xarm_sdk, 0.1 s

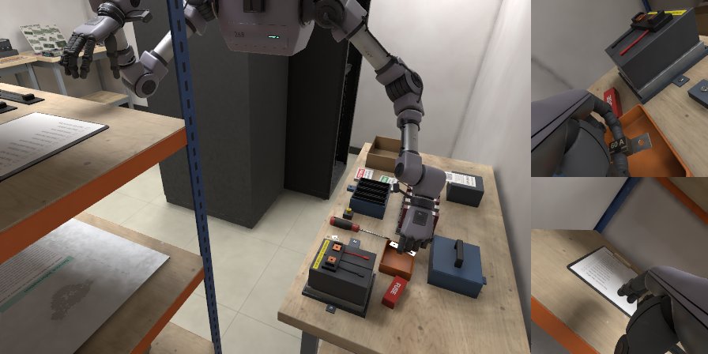R 536 -224 543, 26 -1 -97, 97 5 26, 96, tips 15 -12 123, 26 105 124, 5 106 125, -16 106 122, -40 102 103. L 308 569 55, 0 0 -100, -100 8 0, 6, tips 15 -30 108, 22 -58 109, 5 -44 63, -12 -43 56, -28 -40 51. Base. Camera 1144 476 755, -79 -33 -52, -39 92 0
right.set_servo_cartesian([536.0, -223.6, 542.9, 165.1, 1.6, 92.8])
right.set_gripper_position(850)
right.move_thumb(15.0, -12.0, 123.1)
right.move_index(25.9, 105.4, 124.4)
right.move_middle(5.0, 106.3, 125.3)
right.move_ring(-16.1, 106.2, 121.7)
right.move_little(-39.7, 102.0, 103.2)
left.set_servo_cartesian([308.2, 569.2, 54.6, -179.9, 0.2, -94.6])
left.set_gripper_position(53)
left.move_thumb(15.2, -30.3, 107.8)
left.move_index(21.9, -58.1, 109.4)
left.move_middle(5.0, -44.4, 62.6)
left.move_ring(-11.7, -42.6, 56.2)
left.move_little(-27.7, -39.9, 50.6)
base.move(0.0, 0.0, 0.0)

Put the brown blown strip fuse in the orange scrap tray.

right.set_servo_cartesian([535.9, -223.7, 542.9, 165.1, 1.6, 92.8])
left.set_servo_cartesian([307.9, 570.2, 50.0, -180.0, 0.2, -94.9])
left.set_gripper_position(0)
left.move_thumb(16.3, -36.4, 105.7)
left.move_index(21.9, -51.4, 106.0)
left.move_middle(5.0, -43.9, 63.2)
left.move_ring(-11.6, -42.6, 56.1)
left.move_little(-27.4, -39.5, 51.4)
base.move(-0.1, 0.0, 0.0)
